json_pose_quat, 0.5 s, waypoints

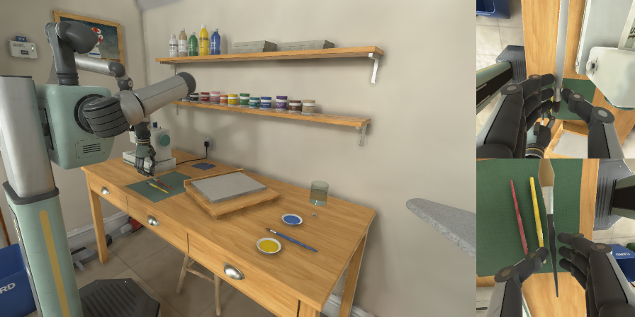R 349 50 99, 1 -1 -100, -100 0 -1, 14, tips 0 -20 145, 23 12 146, 0 12 146, -23 12 146. L 392 272 290, 0 0 -100, 100 0 0, 10, tips 0 17 146, 23 -11 146, 0 -10 147, -23 -10 146. Base. Camera -264 -1041 551, 74 60 -30, 64 -77 3
{"right": {"position": [0.349, 0.050, 0.099], "rotation": [0.000, -0.706, 0.708, -0.008], "gripper": 0.014, "thumb": [0.000, -0.020, 0.145], "index": [0.023, 0.012, 0.146], "middle": [0.000, 0.012, 0.146], "ring": [-0.023, 0.012, 0.146]}, "left": {"position": [0.392, 0.272, 0.290], "rotation": [0.003, -0.708, -0.706, 0.000], "gripper": 0.010, "thumb": [0.000, 0.017, 0.146], "index": [0.023, -0.011, 0.146], "middle": [0.000, -0.010, 0.147], "ring": [-0.023, -0.010, 0.146]}, "base": [0.000, 0.000, 0.000]}

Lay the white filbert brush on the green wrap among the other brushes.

{"right": {"position": [0.349, 0.048, 0.069], "rotation": [0.001, -0.705, 0.709, -0.004], "gripper": 0.000, "thumb": [0.000, -0.012, 0.142], "index": [0.023, 0.008, 0.145], "middle": [0.000, 0.009, 0.145], "ring": [-0.023, 0.007, 0.145]}, "left": {"position": [0.358, 0.308, 0.153], "rotation": [0.003, -0.711, -0.703, 0.002], "gripper": 0.000, "thumb": [0.000, 0.011, 0.143], "index": [0.023, -0.007, 0.145], "middle": [0.000, -0.006, 0.145], "ring": [-0.023, -0.006, 0.145]}}
